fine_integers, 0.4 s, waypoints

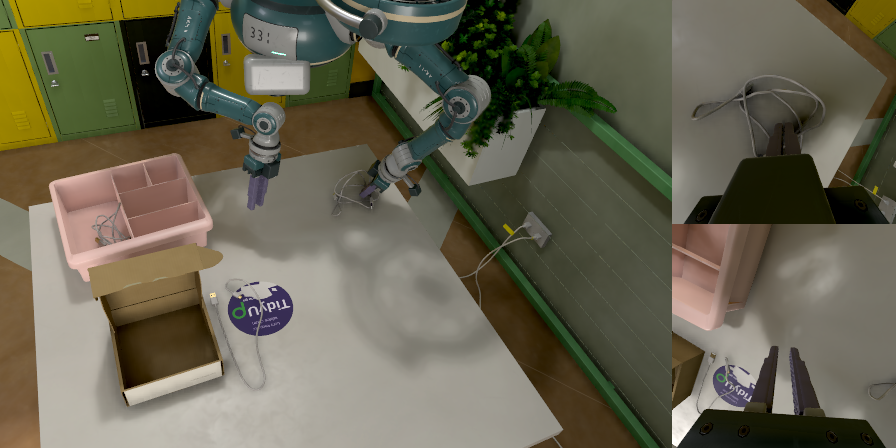R 254 30 853, 17 -6 -98, -92 34 -18, 16. L 0 232 766, -21 -42 -88, -98 5 21, 2. Camera 1058 471 1762, -66 -19 -72, -38 92 10
25388,3013,85299,-17397,24845,-2229,1619,8,23151,76632,18813,-18896,2085,246

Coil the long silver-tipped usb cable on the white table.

25314,3060,85292,-17398,24850,-2221,1619,985,22513,77936,18865,-18976,2038,613
